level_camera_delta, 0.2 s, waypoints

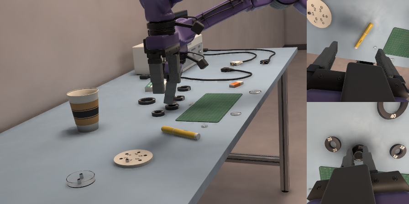R 14 347 1298, -24 97 4, 16 0 99, 24. L 10 235 1026, 0 100 0, 41 0 91, 94. Camera 380, -3 26 96, 99 10 0

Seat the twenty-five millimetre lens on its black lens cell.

R500502500500501499477 L500500500
